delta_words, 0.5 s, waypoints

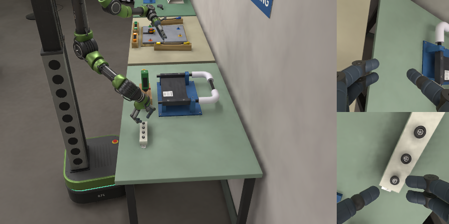R -144 995 1349, 1 100 1, -84 2 -55, 34, tips 0 -26 129, 12 25 130, -12 25 130. L -38 839 2165, 48 79 -39, 6 -47 -88, 41, tips 0 30 145, 12 -29 146, -12 -29 146. Base. Camera 1049, -1 57 82, 100 1 0

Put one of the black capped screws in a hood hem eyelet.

R right 1 down 1 near 1 close 5t500504500i500495500m500495500 L right 1 down 1 near 1 open 1t500500500i500500500m500500500 B500500500
